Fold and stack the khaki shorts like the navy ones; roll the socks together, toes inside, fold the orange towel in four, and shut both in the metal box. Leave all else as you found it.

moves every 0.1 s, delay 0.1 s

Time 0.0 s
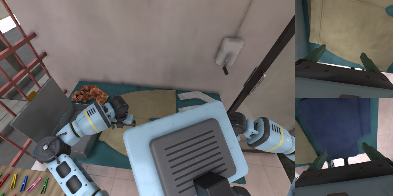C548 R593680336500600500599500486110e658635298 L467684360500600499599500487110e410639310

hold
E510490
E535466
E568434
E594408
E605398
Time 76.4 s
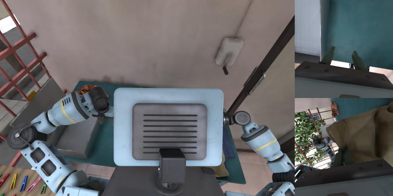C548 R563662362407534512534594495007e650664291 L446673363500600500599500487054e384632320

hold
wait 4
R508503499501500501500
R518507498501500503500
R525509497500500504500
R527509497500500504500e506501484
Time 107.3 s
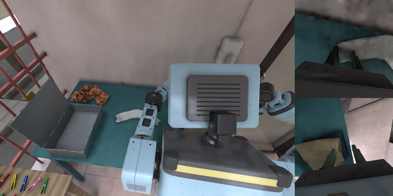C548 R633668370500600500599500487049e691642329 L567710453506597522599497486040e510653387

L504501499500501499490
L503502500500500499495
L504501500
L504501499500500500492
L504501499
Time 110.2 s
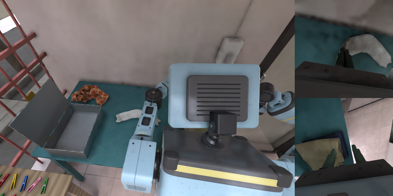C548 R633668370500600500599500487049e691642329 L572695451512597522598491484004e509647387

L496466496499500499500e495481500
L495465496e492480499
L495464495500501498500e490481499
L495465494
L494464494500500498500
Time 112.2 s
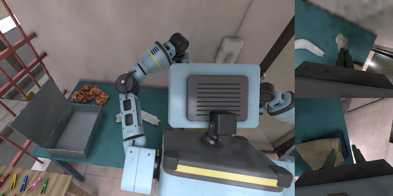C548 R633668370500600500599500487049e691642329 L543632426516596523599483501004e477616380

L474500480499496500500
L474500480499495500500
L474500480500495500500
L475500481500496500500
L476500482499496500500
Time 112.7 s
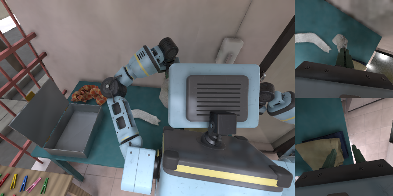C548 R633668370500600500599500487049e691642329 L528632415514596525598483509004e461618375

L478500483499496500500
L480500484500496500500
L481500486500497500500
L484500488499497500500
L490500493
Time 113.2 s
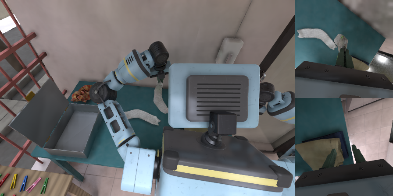C548 R633668370500600500599500487049e691642329 L517632406513596526597483516004e450620370

hold
hold
L501501500
hold
hold
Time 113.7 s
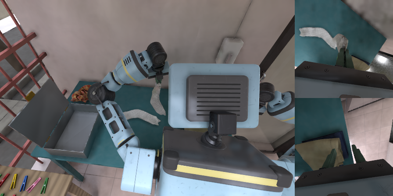C548 R633668370500600500599500487049e691642329 L516632405512596525597483517004e448620369

hold
hold
hold
hold
hold
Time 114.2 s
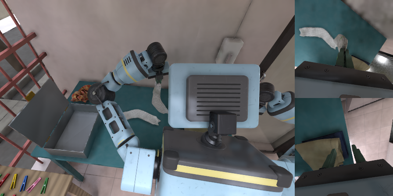C548 R633668370500600500599500487049e691642329 L516632405512596525597483517004e448620369

hold
hold
hold
hold
hold
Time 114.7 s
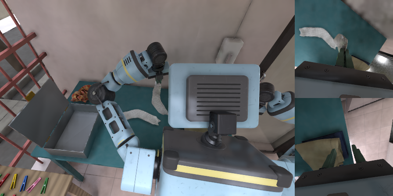C548 R633668370500600500599500487049e691642329 L516632405512596525597483517004e448620369

hold
hold
hold
hold
hold
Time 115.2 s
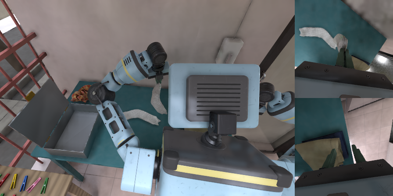C548 R633668370500600500599500487049e691642329 L516632405512596525597483517004e448620369

hold
hold
hold
hold
hold
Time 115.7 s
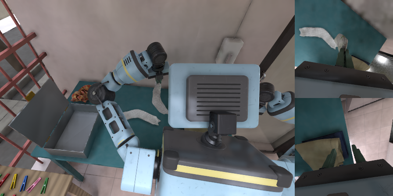C548 R633668370500600500599500487049e691642329 L516632405512596525597483517004e448620369

hold
hold
hold
hold
hold
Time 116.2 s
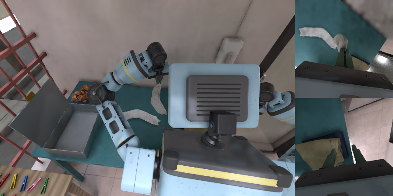C548 R633668370500600500599500487049e691642329 L516632405512596525597483517004e448620369

hold
hold
hold
hold
hold
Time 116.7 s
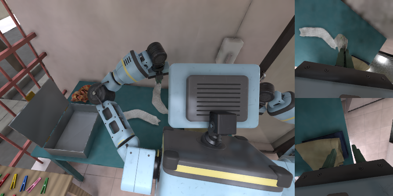C548 R633668370500600500599500487049e691642329 L516632405512596525597483517004e448620369

hold
hold
hold
hold
hold
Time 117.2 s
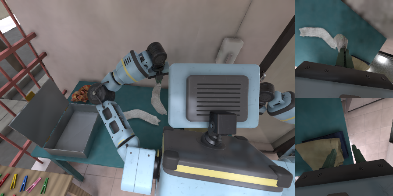C548 R633668370500600500599500487049e691642329 L516632405512596525597483517004e448620369

L500503500500502500500
L500507500500503500500e495503498
L499509501500504500500e494503497
L499509501500505500500
L498510501500506500500
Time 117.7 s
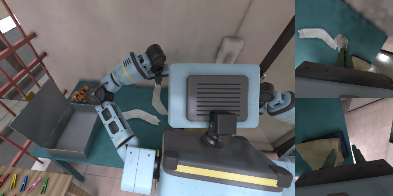C548 R633668370500600500599500487049e691642329 L515635405513596525598483512004e447621368

L498511501500506500500
L497512501500506500500
L496513501500505500500
L495515501500503499500
L493516500
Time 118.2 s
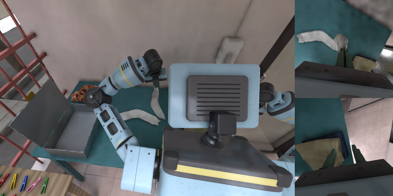C548 R633668370500600500599500487049e691642329 L514642405516596523599483502004e443626367

L489518500500500498500
L486520499500499498500
L482521498500498499500
L479522497500498499500
L477523497500499498500
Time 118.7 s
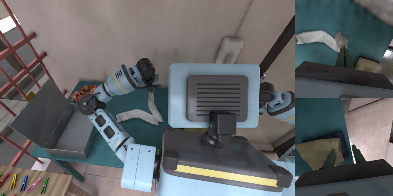C548 R633668370500600500599500487049e691642329 L506652405518595523598481503004e435633363

L476522497500499498500
L476522497500499499500
L478521497500499499500
L479520497500498499500
L480519497500498499500
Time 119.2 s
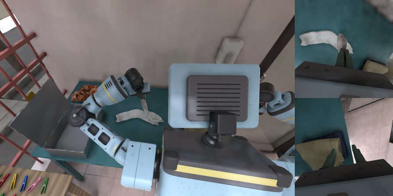C548 R633668370500600500599500487049e691642329 L494664403520595524597478505004e424641351

L482518498500499499500
L485515499500499499500
L491509499
hold
hold
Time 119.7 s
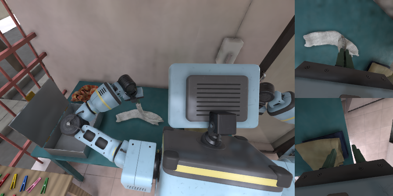C548 R633668370500600500599500487049e691642329 L486672402521595525597476507004e419645341

hold
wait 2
L492506500
L484513499500499499500
L479517498
L478517497500498499500
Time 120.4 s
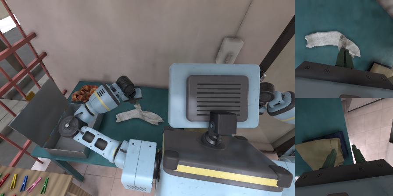C548 R633668370500600500599500487049e691642329 L483675401521594525597476508004e417645338

L477518497
L477519498501498500500
L477520498
L478520498500498499500
L480520498
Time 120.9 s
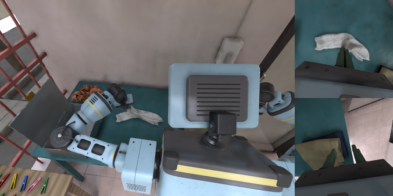C548 R633668370500600500599500487049e691642329 L470685400521594526596475510004e413647325

L482519497500499500500
L484519497
L486519498500499500500
L487517498500498500500
L487517498
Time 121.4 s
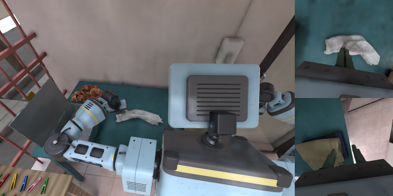C548 R633668370500600500599500487049e691642329 L461696398521594526596475512004e411647317

L488516498
L489515498500499500500
L490514498
L491512498500499500500e499503495
L494507499
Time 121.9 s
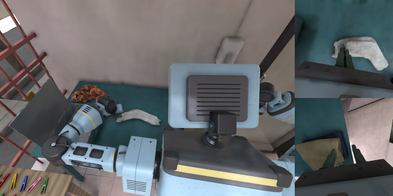C548 R633668370500600500599500487049e691642329 L454704397521594527596475514004e411646313

hold
hold
hold
L499500500500500501510
L497500499500499501519
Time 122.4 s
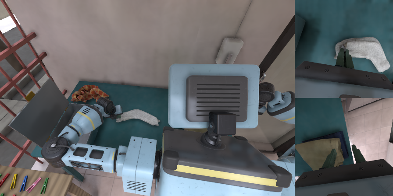C548 R633668370500600500599500487049e691642329 L453706397520594527596475515005e411647312

L497499499499499502500
L496498499499500502513
L497498500500500502500
L498496500499500503505
L500490500498501504500
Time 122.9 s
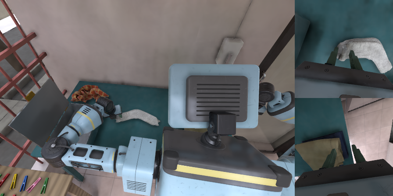C548 R633668370500600500599500487049e691642329 L451705396517595526596479516040e411647312

L503482500497503504505
L505477501496504504500
L505477501496503503500
L503486501
L501495500
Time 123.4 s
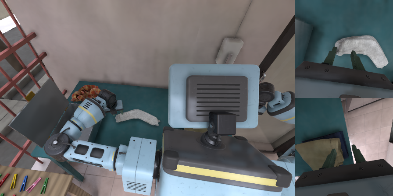C548 R633668370500600500599500487049e691642329 L453695397512597520598486512045e411647317

hold
hold
L510499499499502501500
L520497498498505502500
L526495498498506503500
L528494498498506503503
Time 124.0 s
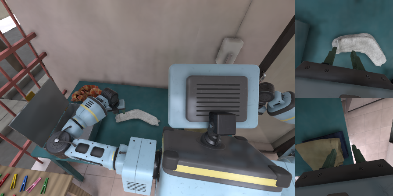C548 R633668370500600500599500487049e691642329 L457694396511598518599487509045e412648321

L531494497498507503500e506499524
L533494496498507502500e508497527
L534494496497507503500e510497529
L535494496497508503500
L536495496497508503500
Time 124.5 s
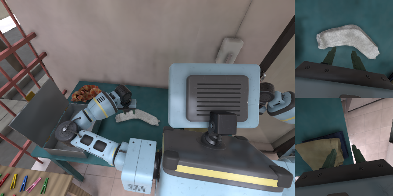C548 R633668370500600500599500487049e691642329 L474691395507599512600493497048e416647335

L535498495498508503503
L534500496498509503500
L534503496498509503500
L532506496498509504500
L531508495498509504500
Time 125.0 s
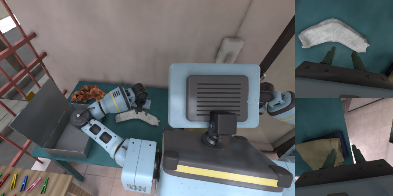C548 R633668370500600500599500487049e691642329 L494690393503600507598499481051e425648353

L529508496498508503500e522499525
L528508496499507503500
L525508496499507503500
L524508496499507502500
L521507497499506502500
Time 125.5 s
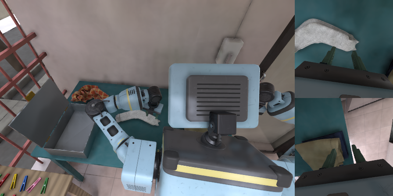C548 R633668370500600500599500487049e691642329 L510694391497600504594504466051e438648367

L518506498499506502500
L511503499
hold
hold
hold
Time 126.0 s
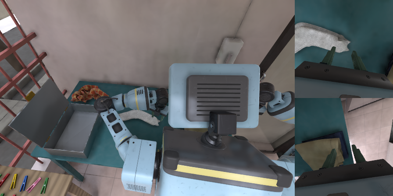C548 R633668370500600500599500487049e691642329 L517697390494600503591506458051e445649373

L499505500500500500497
L499510500
L498516501
L498519501
L498520501
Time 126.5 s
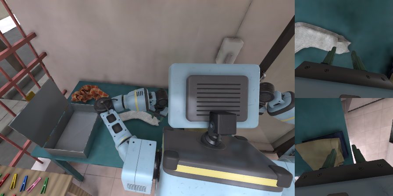C548 R633668370500600500599500487049e691642329 L517701390494600503591506458048e445651372

L498520501
L498517501
L499512500500500500497e499502499
hold
L500502500
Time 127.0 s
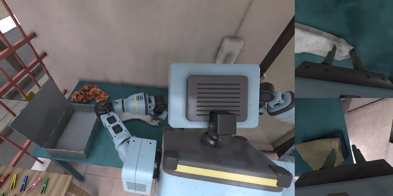C548 R633668370500600500599500487049e691642329 L516710390495600503591506458046e444655372

hold
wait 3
L498502501500500500490
L497502502500500500490
L496502502500500501490
L496502501500500501490
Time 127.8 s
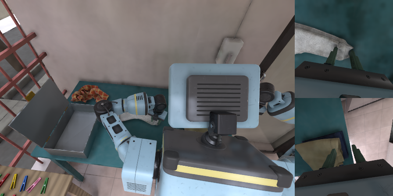C548 R633668370500600500599500487049e691642329 L515710391494600503591506458036e443655371

L496502502501500501500
L497502502501500502490
L496502502501500502490
L497502501501500502495
L496502501
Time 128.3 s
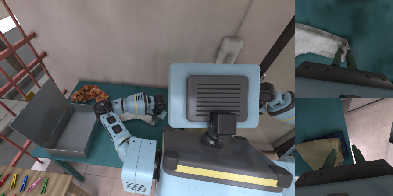C548 R633668370500600500599500487049e691642329 L513710392492600505590510458016e443655371

L497502501500500502495
L497502502
L498502501
hold
hold
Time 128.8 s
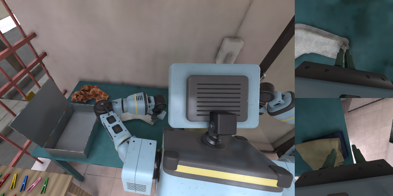C548 R633668370500600500599500487049e691642329 L512710392489599505590512458007e443655371

hold
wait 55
L499499500498500495500
L498496501496500491500
L498494501494500489500
L499492500494500487500
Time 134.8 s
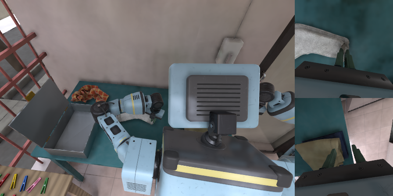C548 R633668370500600500599500487049e691642329 L511709393498600501591503458006e440655369

L499491501494500486500
L499491501493500486500
L498493501492500486500
L498494501493500485500
L497496501493500485500
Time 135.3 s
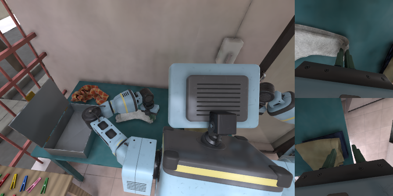C548 R633668370500600500599500487049e691642329 L510704393524596489588473460006e432655361

L496497501493500486500
L496499502493500486500e491502488
L495499503493500485500e491501488
L494498503493500486500
L494498503493500486500
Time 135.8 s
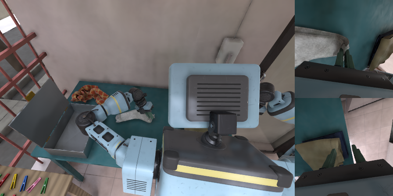C548 R633668370500600500599500487049e691642329 L508703394550584477576445465006e426657353

L495499503494500487500
L495500503495500488500
L495501502495500490500
L494502502496500492500
L495503503496500493500
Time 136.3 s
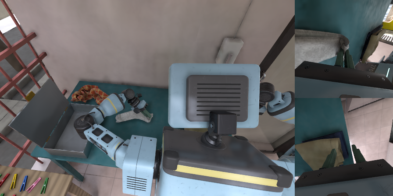C548 R633668370500600500599500487049e691642329 L505703395567568470562426472006e424660350

L495503503497500493500
L496504502497500494500
L496503501497500495500
L498502501498500496500
hold
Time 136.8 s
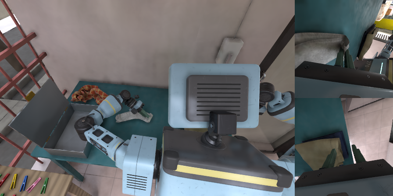C548 R633668370500600500599500487049e691642329 L502704397574558466553418476006e424662349

L500500500
hold
hold
L498500501
L496500502
L495500502
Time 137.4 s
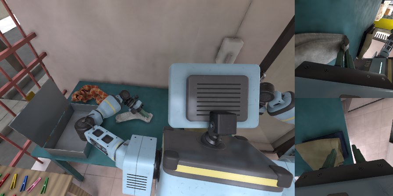C548 R633668370500600500599500487049e691642329 L502704397575557466552418476006e424663349

L495501502
L495501502
L496500502
L497500502
hold
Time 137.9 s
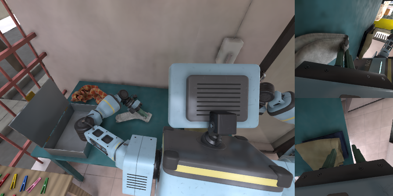C548 R633668370500600500599500487049e691642329 L499705398575557466552418476006e424663349

hold
hold
L500500500500500500503
hold
L500499500500500500508
hold
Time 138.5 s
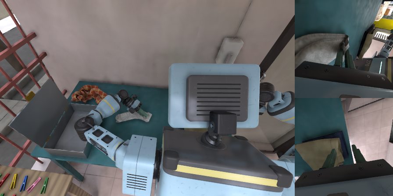C548 R633668370500600500599500487049e691642329 L499705398575557466552418476014e424663349

L498499501500500501503
L496498502501500502500
L492498504501500502500
L488498505501500502500
L485497507501500503500
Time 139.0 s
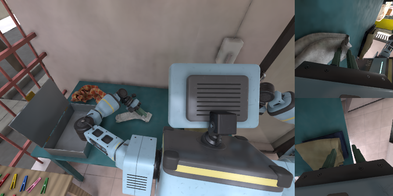C548 R633668370500600500599500487049e691642329 L497704399573559467554419475019e424662349

L484496508502500503500
L487495507502500503504
L491495504501500504500
L494494503503500506512
L496493502505500510500e498488500
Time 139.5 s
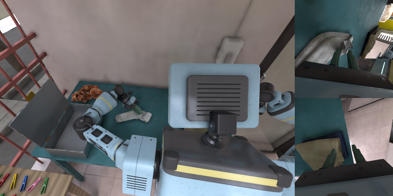C548 R633668370500600500599500487049e691642329 L490701402569565469559424473029e424660349

L498490501506500512507
L499489500506500512500
L499489500505500512507
L498489501505500512500
L499491501504500508500
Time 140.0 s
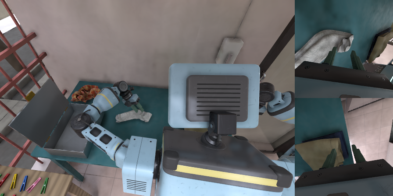C548 R633668370500600500599500487049e691642329 L489696403553581476574442466045e423655349

L500496500502500504500
hold
hold
L503501500502500504506
L506501499504500508514
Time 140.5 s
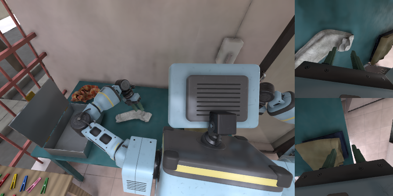C548 R633668370500600500599500487049e691642329 L488694403547586479578448465045e423654349

L508501498505500511500
L509501497506500512510
L510501497507500514500
L511501497507500515510
L511501497507500516500
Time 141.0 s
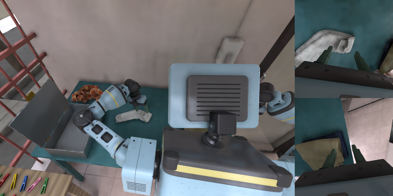C548 R633668370500600500599500487049e691642329 L493695402526596488587472460076e426652353

L509501497507500516509
L507501498508500516500
L505501499508500515500
L503504499505500510500
L502509499502500505500
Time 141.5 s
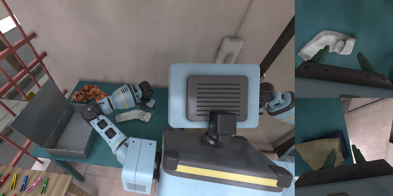C548 R633668370500600500599500487049e691642329 L498696401497600502591504458088e433651362

L502515499501500503500e503501503
L502518499501500502500
L502519500501500502500
L501519500501501502500
L500516500501501502500
